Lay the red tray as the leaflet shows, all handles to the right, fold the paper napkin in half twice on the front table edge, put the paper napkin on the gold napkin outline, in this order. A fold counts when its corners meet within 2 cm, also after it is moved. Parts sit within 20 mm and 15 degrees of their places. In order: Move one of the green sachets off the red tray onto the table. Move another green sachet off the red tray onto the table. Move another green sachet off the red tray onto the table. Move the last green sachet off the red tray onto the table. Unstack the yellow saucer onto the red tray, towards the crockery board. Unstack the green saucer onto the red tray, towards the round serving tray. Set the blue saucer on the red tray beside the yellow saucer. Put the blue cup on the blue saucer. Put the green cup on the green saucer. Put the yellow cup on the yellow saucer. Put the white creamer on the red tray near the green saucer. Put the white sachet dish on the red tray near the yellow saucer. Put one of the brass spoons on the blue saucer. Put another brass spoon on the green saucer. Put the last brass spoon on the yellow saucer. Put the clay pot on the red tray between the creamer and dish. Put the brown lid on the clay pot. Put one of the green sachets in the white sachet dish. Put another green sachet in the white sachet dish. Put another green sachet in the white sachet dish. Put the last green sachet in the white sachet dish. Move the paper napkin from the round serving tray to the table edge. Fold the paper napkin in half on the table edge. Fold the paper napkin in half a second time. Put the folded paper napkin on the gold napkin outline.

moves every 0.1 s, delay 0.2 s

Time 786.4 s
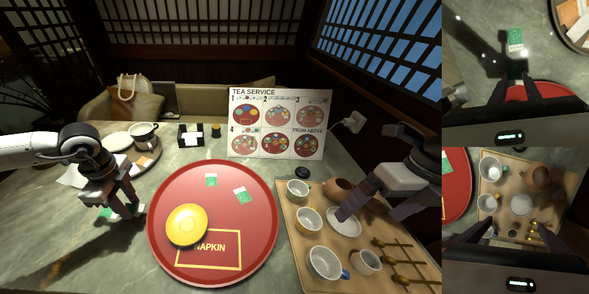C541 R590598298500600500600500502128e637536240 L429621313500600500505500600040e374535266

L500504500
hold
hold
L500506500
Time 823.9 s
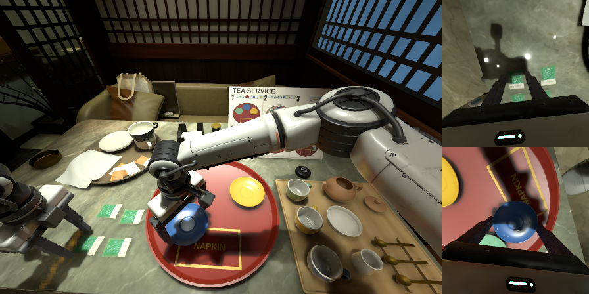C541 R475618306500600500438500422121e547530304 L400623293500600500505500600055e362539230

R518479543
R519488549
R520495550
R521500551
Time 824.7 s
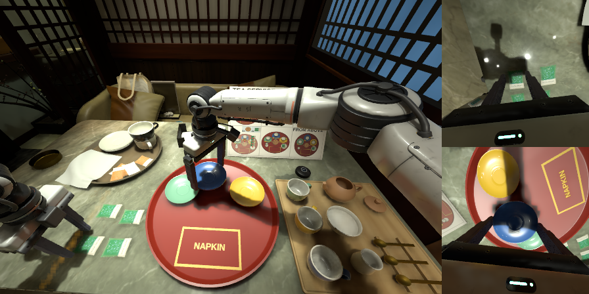C541 R491610345500600499437499422121e553532304 L400623293500600500505500600055e362539230

R506523517
R502520507
R500512502
hold
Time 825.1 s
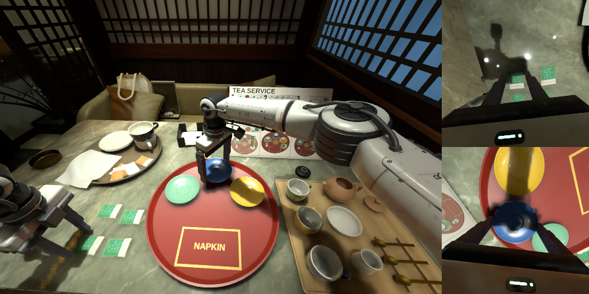C541 R495620354500600499437500422121e550539304 L400623293500600500505500600055e362539230

hold
hold
R500505500
R500510500500500500510
R500508500
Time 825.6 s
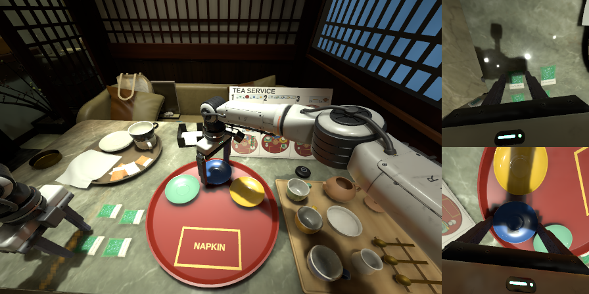C541 R495621354500600500437500422121e549540304 L400623293500600500505500600055e362539230

hold
hold
hold
R500495499
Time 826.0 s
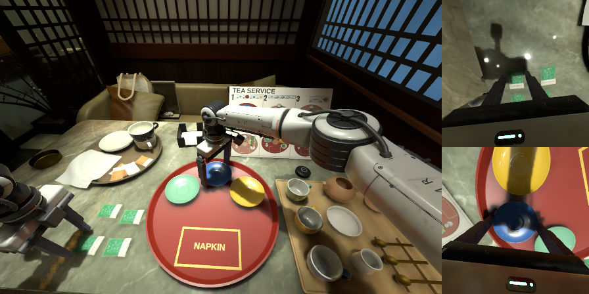C541 R495624354500600500438500422128e549541304 L400623293500600500505500600055e362539230

R501489499
R504480495
R510473489500500499460
R522474476499500499500
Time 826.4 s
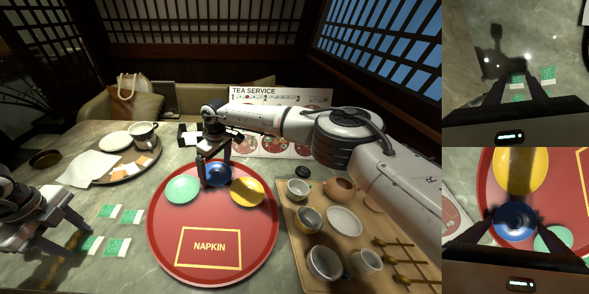C541 R495621353500600500438500422128e552538305 L400623293500600500505500600055e362539230

R533480464498499499500
R540488457498499498500
R542495454498499497500
R542499453497499498500e548487487
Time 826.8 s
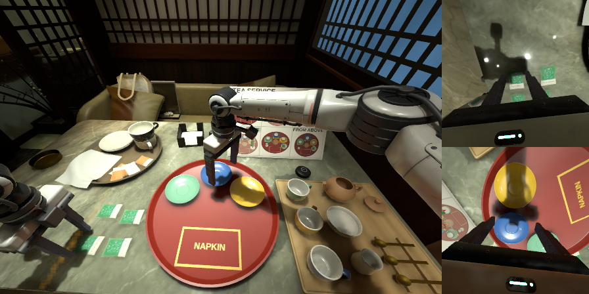C541 R506610341501600500438500421092e572529304 L400623293500600500505500600055e362539230

R543500453497499498500e546489484
R543501453497499497500
R543502452497499497500
R542501453497499498500
